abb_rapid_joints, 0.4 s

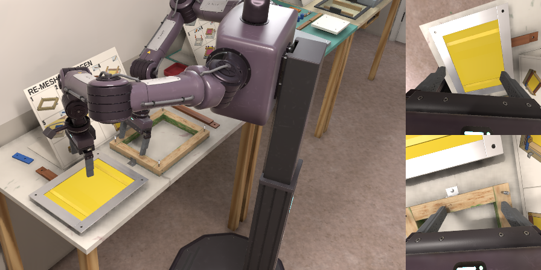R joints 84 13 -119 94 -47 -13 -78, 424 31 46, 13 20 -97, 91 -42 3, 110. L joints 109 57 -126 106 -69 5 10, 449 305 167, 0 0 -100, 81 -59 0, 110. Torso joints 824. Base. Camera -221 1226 1131, 24 -76 -61, -93 -35 7
T_ROB_R: MoveAbsJ [84.1,13.0,-119.0,93.8,-46.8,-12.6,-77.7], vmax, fine, tool0;
T_ROB_R: g_MoveTo 110.0;
T_ROB_L: MoveAbsJ [109.4,57.4,-125.8,105.6,-68.8,4.7,10.0], vmax, fine, tool0;
T_ROB_L: g_MoveTo 110.0;
Set_torso [823.7];
Set_base [0.0,0.0,0.0];

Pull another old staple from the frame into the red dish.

T_ROB_R: MoveAbsJ [84.1,11.9,-117.8,94.9,-50.2,-13.7,-73.4], vmax, fine, tool0;
T_ROB_L: MoveAbsJ [109.8,58.0,-125.9,106.3,-68.9,4.5,10.0], vmax, fine, tool0;
Set_base [0.7,-0.2,-0.1];
